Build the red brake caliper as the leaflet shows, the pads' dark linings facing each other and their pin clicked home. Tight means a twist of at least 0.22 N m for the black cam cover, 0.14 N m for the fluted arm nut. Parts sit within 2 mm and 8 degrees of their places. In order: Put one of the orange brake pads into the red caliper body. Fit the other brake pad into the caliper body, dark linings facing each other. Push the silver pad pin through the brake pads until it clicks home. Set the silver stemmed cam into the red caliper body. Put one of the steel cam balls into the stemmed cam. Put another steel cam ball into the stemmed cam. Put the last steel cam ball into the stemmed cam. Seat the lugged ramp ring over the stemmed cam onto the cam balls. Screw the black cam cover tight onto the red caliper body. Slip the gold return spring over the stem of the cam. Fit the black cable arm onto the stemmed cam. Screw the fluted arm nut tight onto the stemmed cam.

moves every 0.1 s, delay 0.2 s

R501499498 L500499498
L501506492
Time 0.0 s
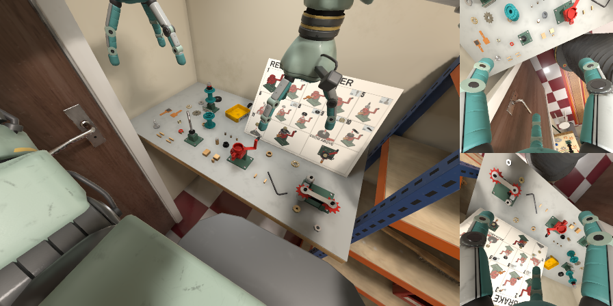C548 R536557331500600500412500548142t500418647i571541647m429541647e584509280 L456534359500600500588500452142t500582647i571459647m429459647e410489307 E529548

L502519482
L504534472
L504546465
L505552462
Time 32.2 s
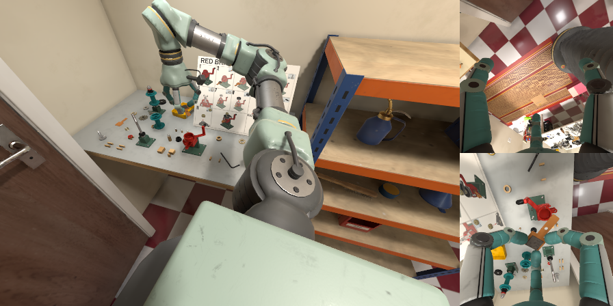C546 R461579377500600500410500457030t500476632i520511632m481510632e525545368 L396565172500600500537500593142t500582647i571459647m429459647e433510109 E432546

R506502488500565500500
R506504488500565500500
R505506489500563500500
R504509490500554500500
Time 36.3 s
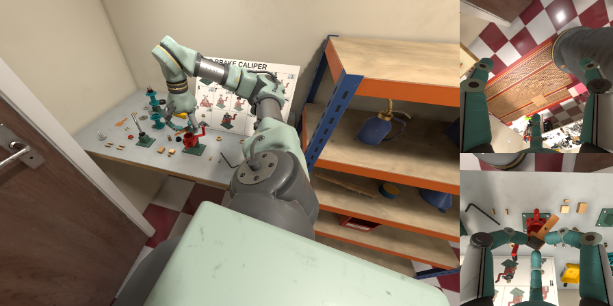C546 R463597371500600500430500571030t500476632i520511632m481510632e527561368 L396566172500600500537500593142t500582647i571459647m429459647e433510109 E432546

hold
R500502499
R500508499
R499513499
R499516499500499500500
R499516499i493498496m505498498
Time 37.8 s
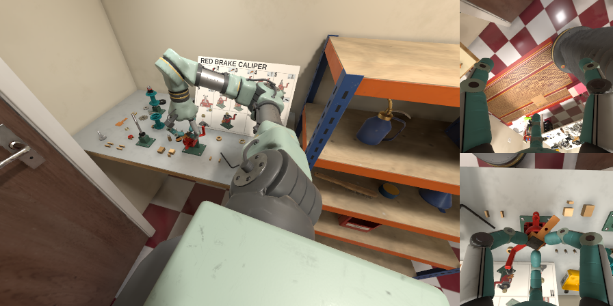C546 R462604372500600500429500570030t500476632i520511632m481510632e528567368 L396566172500600500537500593142t500582647i571459647m429459647e433510109 E432546

Rt500497500i503502500m497502500
Rt500495500i504502500m496502500
Rm496503500
Ri502501500
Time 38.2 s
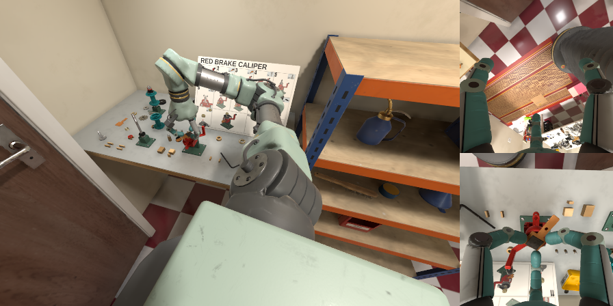C546 R462604372500600500429500570036t500473632i522513632m478512633e528567368 L396566172500600500537500593142t500582647i571459647m429459647e433510109 E432546

hold
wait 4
R499491498500498500500
R499483498500493500500
R497479496500480500500
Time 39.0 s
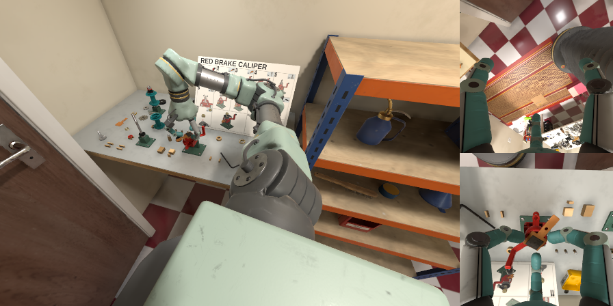C546 R462604372500600500429500570041t500471632i524514632m476514633e528566368 L396566172500600500537500593142t500582647i571459647m429459647e433510109 E432546

R496483495500464500500
R494489493500450500500
R493493492500441500500e500485502
R493496492500436500500
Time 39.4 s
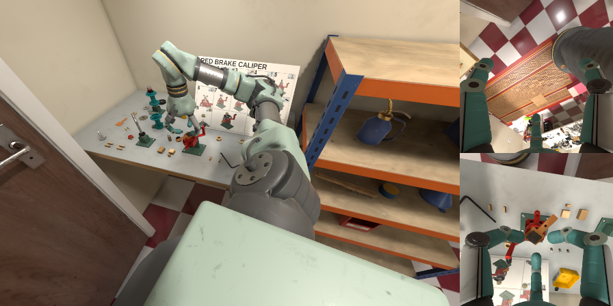C546 R462598371500600500415500552041t500471632i524514632m476514633e526563368 L396566172500600500537500593142t500582647i571459647m429459647e433510109 E432546

R493497492501434500500
R493497491500434500500
R493497491500434500500
R493498491500434500500
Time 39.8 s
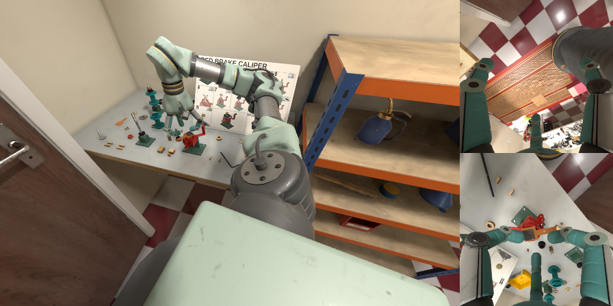C546 R459596369500600500401500487041t500471632i524514632m476514633e525558369 L396565172500600500537500593142t500582647i571459647m429459647e433509109 E432546

R493498491500433500500
R493498491500433500500
R493498492500434500500
R493498492500438500500
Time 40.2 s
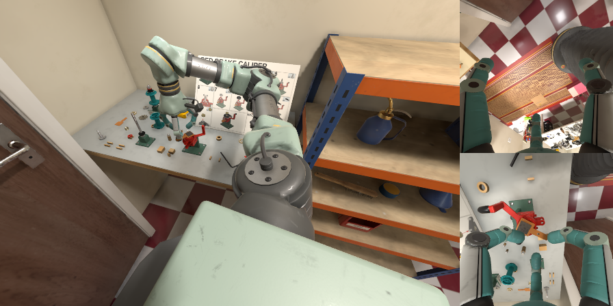C546 R457596367500600500427500432041t500471632i524514632m476514633e523557369 L396565172500600500537500593142t500582647i571459647m429459647e433509109 E432546

R494498493500444500500
R495498494500455500500
R497498495500466500500
R498499496500479500500
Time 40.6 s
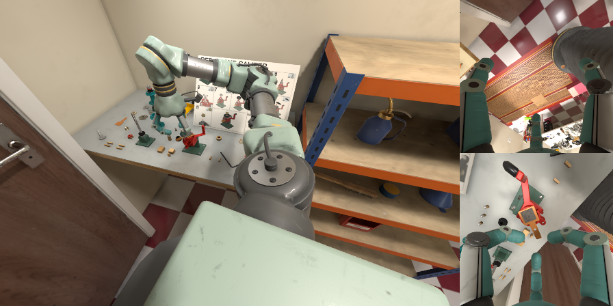C546 R455595365500600500493500400041t500471632i524514632m476514633e521555369 L396565172500600500537500593142t500582647i571459647m429459647e433509109 E432546

hold
hold
hold
hold
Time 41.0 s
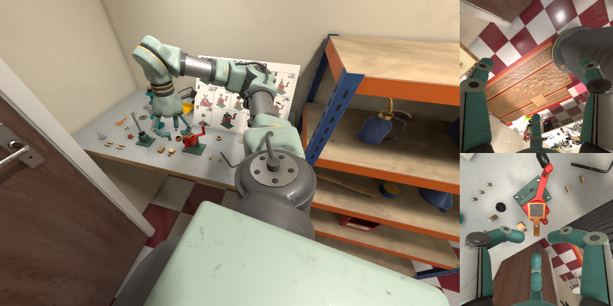C546 R454595364500600500517500402041t500471632i524514632m476514633e520555369 L396565172500600500537500593142t500582647i571459647m429459647e433509109 E432546

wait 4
R501500498
hold
hold
R501500499
hold
hold
R500507498t500506501i496498501m504498500
R500514497
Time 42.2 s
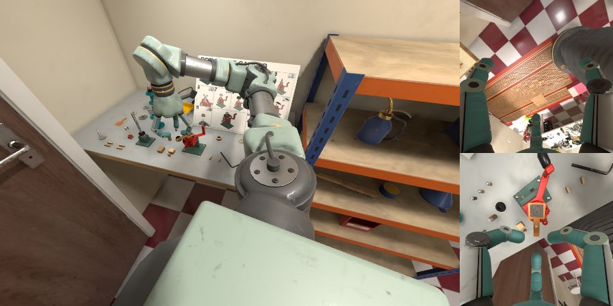C546 R454595364500600500518500402041t500471632i524514632m476514633e520555369 L396565172500600500537500593142t500582647i571459647m429459647e433509109 E432546

R500519497t500501500i500499500m501500500
R500519498500501500500t500502498i497498498m504498498
R500516498t500501500i499499500m502499500
R500513498t500501499i497498499m503498499
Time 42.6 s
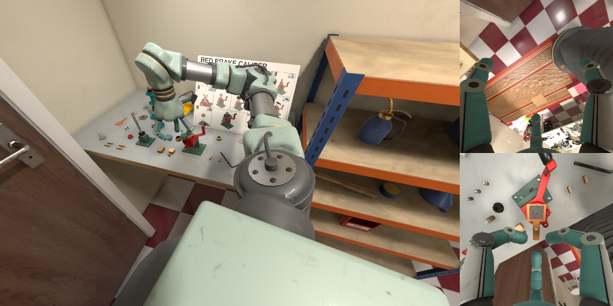C546 R454599364500600500518500402034t500475633i522512633m478513633e521556369 L396565172500600500537500593142t500582647i571459647m429459647e433509109 E432546

R500508498t500503499i495497498m505497498
Rt500500501i500500501m499500500
Rt500500501m498501501
Rt500499501
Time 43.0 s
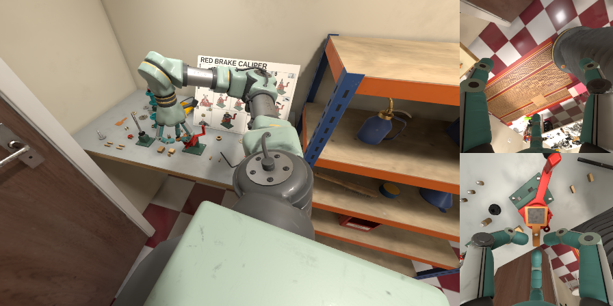C546 R454603364500600500517500401025t500478632i518510631m483510631e521558369 L396565172500600500537500593142t500582647i571459647m429459647e433509109 E432546

Ri501501500
hold
Rt500506500i495498500m504498500
Ri496498500
Ri496497500m504498500
Rt500504500i496497500m504498500
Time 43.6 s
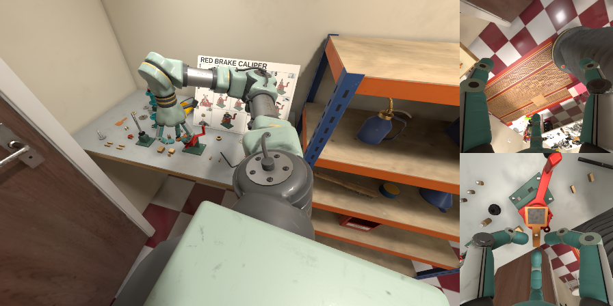C546 R454603364500600500517500401028t500479633i519511633m481511632e522558369 L396565172500600500537500593142t500582647i571459647m429459647e433509109 E432546

Ri496497500m504498500
Rt500504500i495498500m504497500
Rt500504500i495498500m504497500
Rt500505500i495497500m504497500
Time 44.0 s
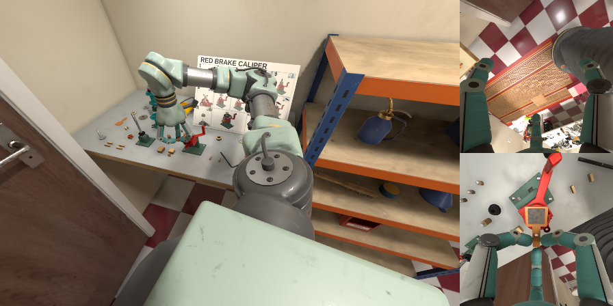C546 R454603364500600500517500401015t500485633i513507633m486508633e522558369 L396565172500600500537500593142t500582647i571459647m429459647e433509109 E432546

Rt500501499i499499499m501500499
Rt500502497i496497496m504498497
Rt500503496i495496495m504498497
Rt500503498i496497497m502499499
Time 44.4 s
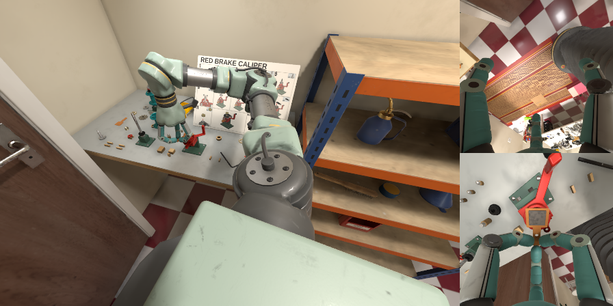C546 R454603364500600500517500401009t500487634i511507634m489506633e521558369 L396565172500600500537500593142t500582647i571459647m429459647e433509109 E432546

Ri498497498
Rt500502499m499501500
Ri498496498
hold
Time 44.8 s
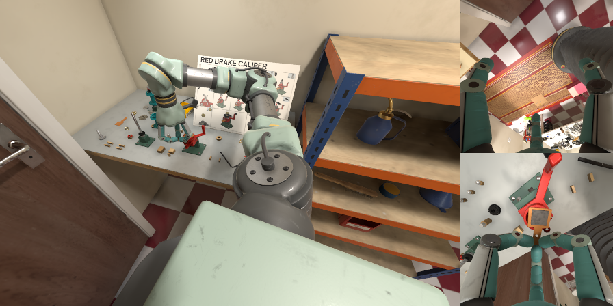C546 R454603364500600500517500401007t500487633i510508633m492505631e522558369 L396565172500600500537500593142t500582647i571459647m429459647e433509109 E432546

hold
R500496498
R500493496501498500500
R501492487501489500500
R502493476500479500500
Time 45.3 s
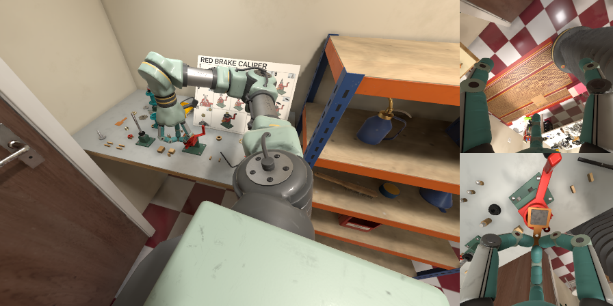C546 R454603364500600500517500401008t500487633i510507633m491505631e521558369 L396565172500600500537500593142t500582647i571459647m429459647e433509109 E432546

R502495465500470500500
R502497459500465500500
R503500457500463500500
R503503460500464500500
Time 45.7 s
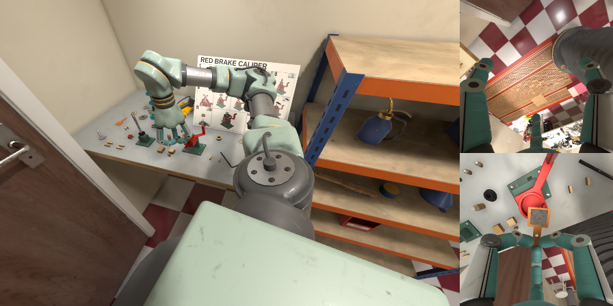C546 R455601356500600501542501409008t500487633i510507633m491505631e520557369 L396565172500600500537500593142t500582647i571459647m429459647e433509109 E432546

R502511470499474500500
R501519482499484500500
R501525491
R501526496
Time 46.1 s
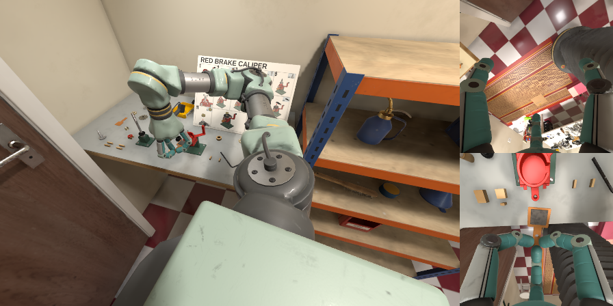C546 R455603346500600500569500427008t500487633i510507633m491505631e518558369 L396565172500600500537500593142t500582647i571459647m429459647e433509109 E432546

R501519498
hold
hold
hold
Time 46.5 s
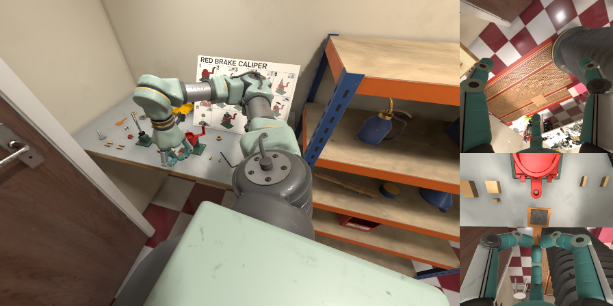C546 R455610345500600500570500429008t500487633i510507633m491505631e519561369 L396565172500600500537500593142t500582647i571459647m429459647e433509109 E432546

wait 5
R500500501502497499500
R501501504502494498500
R502502507502493498500
R503502509
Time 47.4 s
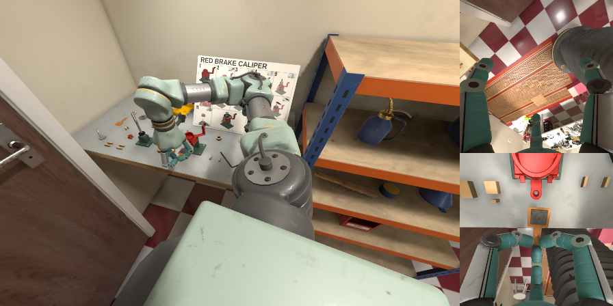C546 R455610346500600500571500429008t500487633i510507633m491505631e519561369 L396565172500600500537500593142t500582647i571459647m429459647e433509109 E432546

R503501509501497500500
R503500509
R503500508
R503500508500500500500
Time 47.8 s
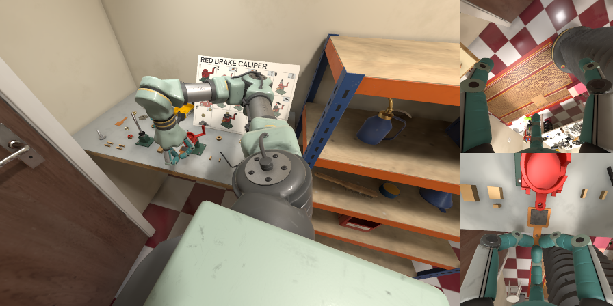C546 R456611349502600502575500433008t500487633i510507633m491505631e519560369 L396565172500600500537500593142t500582647i571459647m429459647e433509109 E432546

R502500507
R502500506
R502500505
R502500504
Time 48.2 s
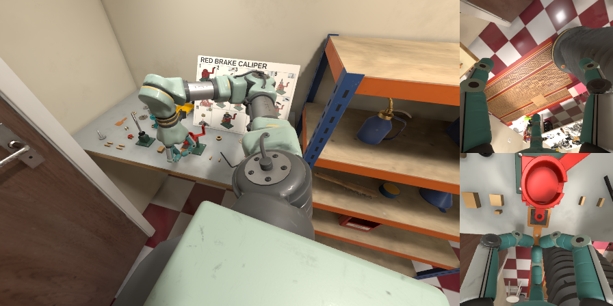C546 R457611352501600501575500434008t500487633i510507633m491505631e522560369 L396565172500600500537500593142t500582647i571459647m429459647e433509109 E432546

hold
hold
hold
hold
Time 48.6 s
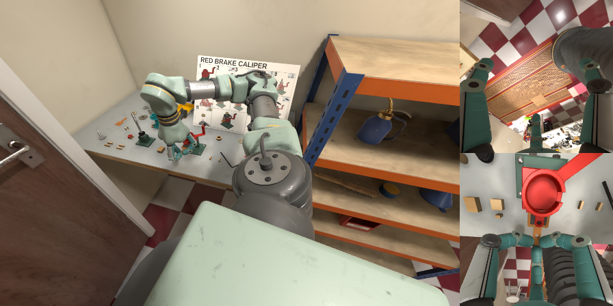C546 R457611353501600501575500434008t500487633i510507633m491505631e523559369 L396565172500600500537500593142t500582647i571459647m429459647e433509109 E432546

R502499503499500501500
R503499507
R504499510
R504500511
R504500510
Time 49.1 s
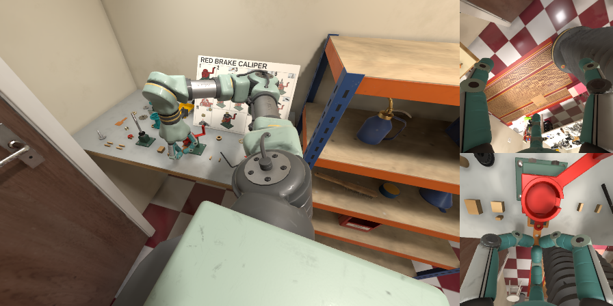C546 R458611355501600501575500434008t500487633i510507633m491505631e525559369 L396565172500600500537500593142t500582647i571459647m429459647e433509109 E432546

R503501509
R502500506
R501500503
hold
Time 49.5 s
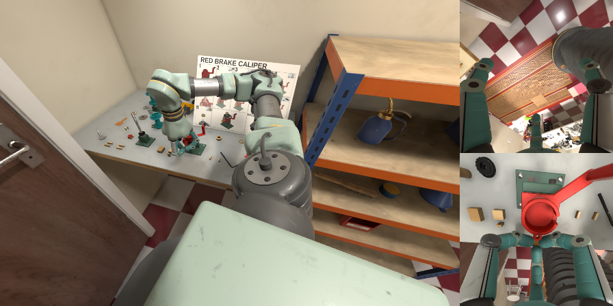C546 R459611359501600500575500433008t500487633i510507633m491505631e526558369 L396565172500600500537500593142t500582647i571459647m429459647e433509109 E432546

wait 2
Ri499497498
Rt500501500i500499500
Rt500499500i501500500m499500500
Rt500497500i502501500m498501500
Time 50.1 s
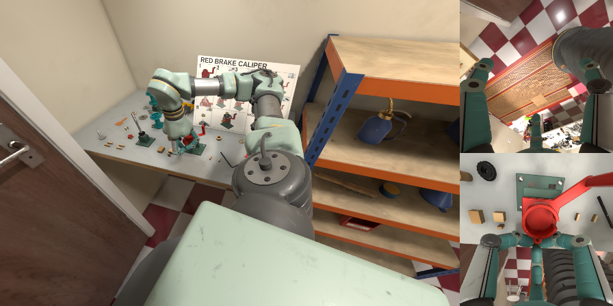C546 R459611359501600501575500434008t500487633i510507633m491505631e527558369 L396565172500600500537500593142t500582647i571459647m429459647e433509109 E432546

Rt500496500i503502500m497502500
Ri503502500m497502500
hold
hold
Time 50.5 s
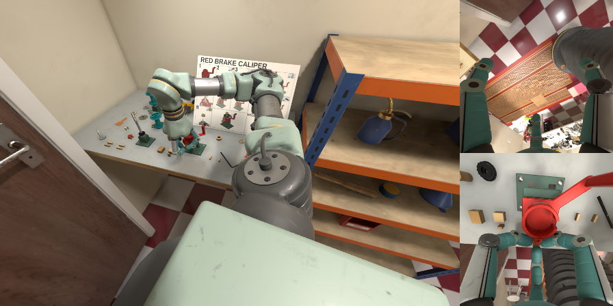C546 R459611359501600501575500434013t500484633i512509633m489507630e527558369 L396565172500600500537500593142t500582647i571459647m429459647e433509109 E432546

hold
Ri501500500
Rm499501502
Ri501499500m498501502
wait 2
R500496495
R499491492m499500500
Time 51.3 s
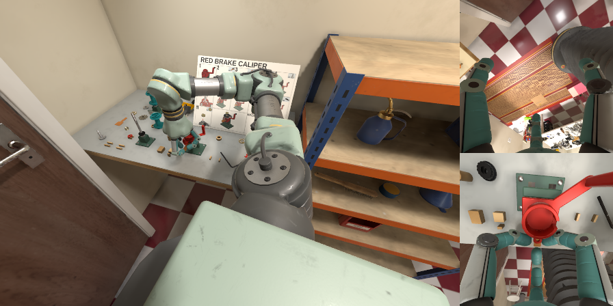C546 R459611359501600501575500434018t500483633i515509633m486508632e527558369 L396565172500600500537500593142t500582647i571459647m429459647e433509109 E432546

R499482491
R499474493
R499470495
R499471496
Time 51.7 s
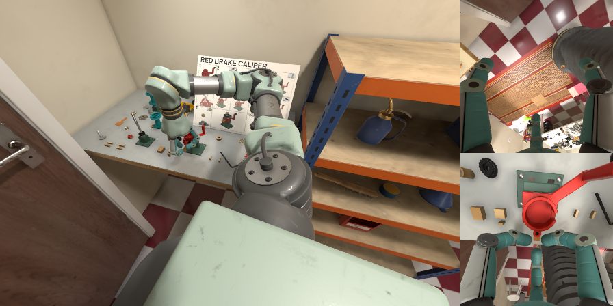C546 R459607358500600501575500434018t500483633i515509633m485508632e525557369 L396565172500600500537500593142t500582647i571459647m429459647e433509109 E432546

R500480497
hold
hold
hold
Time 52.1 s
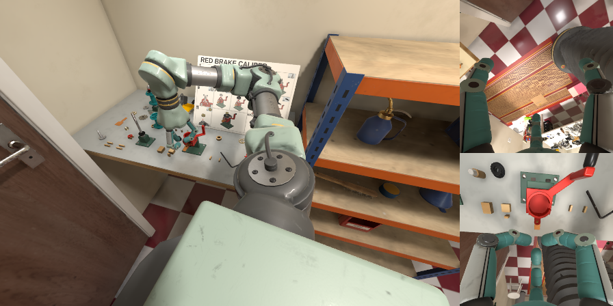C546 R459600357501600501575500434018t500483633i515509633m485508632e524556369 L396565172500600500537500593142t500582647i571459647m429459647e433509109 E432546

R500499498
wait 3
R496486502500505501500
R491473506500511501500
R484458512500519501500
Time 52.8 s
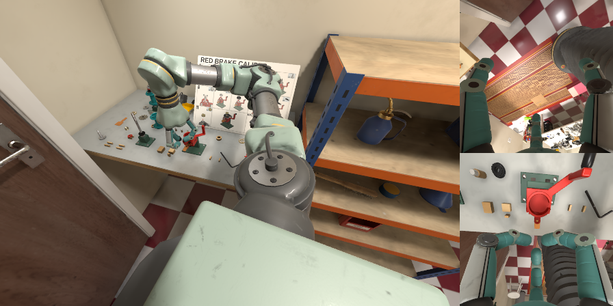C546 R459599357501600501575500434018t500483633i515509633m485508632e524556369 L396565172500600500537500593142t500582647i571459647m429459647e433509109 E432546

R480453514500524500500
R479455515500523500500e480479500
R481463514500520500500e483477499
R487475510500513500500
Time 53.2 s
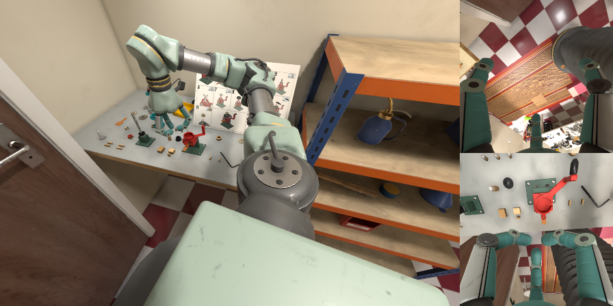C546 R453586362500600500558500419018t500483633i515509633m485508632e517551369 L396565172500600500537500593142t500582647i571459647m429459647e433509109 E432546

hold
hold
hold
R500500498
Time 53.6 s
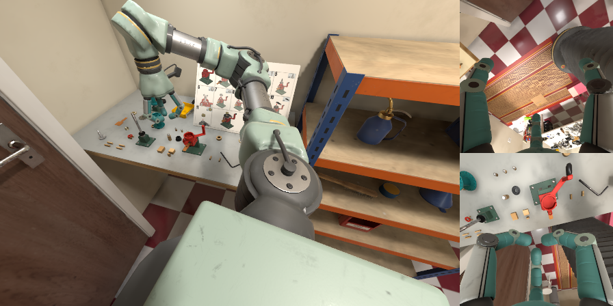C546 R450580365500600500548500412018t500483633i515509633m485508632e513546369 L396565172500600500537500593142t500582647i571459647m429459647e433509109 E432546

hold
B502499500
B509497500
B520494500
B531491501
